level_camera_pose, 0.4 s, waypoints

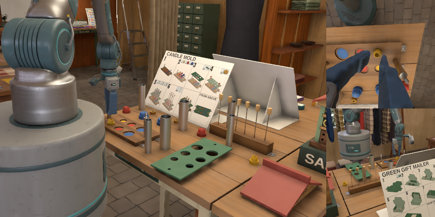R -208 446 1237, 0 100 0, -40 0 92, 28. Base. Camera 522, 1 33 94, 100 -3 0
R448612559500600500460500592028 B500500500

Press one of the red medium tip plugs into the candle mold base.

R456601571500600499446501584028
